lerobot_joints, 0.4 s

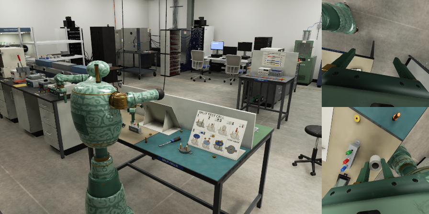R joints 95 21 -106 120 -123 91 -58, 320 -47 1065, 1 1 -100, -75 -66 -1, 32. L joints 98 35 80 118 44 116 -12, 30 599 1187, 0 0 -100, 0 100 0, 110. Torso joints 461. Base. Camera -1017 -1527 1839, 72 62 -31, 65 -76 -1
{"right_j1.pos": 94.5, "right_j2.pos": 21.2, "right_j3.pos": -105.6, "right_j4.pos": 120.4, "right_j5.pos": -123.2, "right_j6.pos": 90.6, "right_j7.pos": -58.5, "right_grip.pos": 30, "left_j1.pos": 97.7, "left_j2.pos": 35.0, "left_j3.pos": 79.6, "left_j4.pos": 117.8, "left_j5.pos": 44.0, "left_j6.pos": 116.1, "left_j7.pos": -12.2, "left_grip.pos": 100, "t1.pos": 461.0, "forward.pos": 0.0, "left.pos": 0.0, "turn_left.pos": 0.0}

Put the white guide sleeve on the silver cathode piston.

{"right_j1.pos": 98.0, "right_j2.pos": 40.1, "right_j3.pos": -110.4, "right_j4.pos": 126.1, "right_j5.pos": -122.5, "right_j6.pos": 88.3, "right_j7.pos": -68.5, "right_grip.pos": 21, "left_j1.pos": 97.7, "left_j2.pos": 35.0, "left_j3.pos": 79.6, "left_j4.pos": 117.8, "left_j5.pos": 44.0, "left_j6.pos": 116.1, "left_j7.pos": -12.2, "left_grip.pos": 100, "t1.pos": 461.0, "forward.pos": 0.0, "left.pos": 0.2, "turn_left.pos": 0.0}
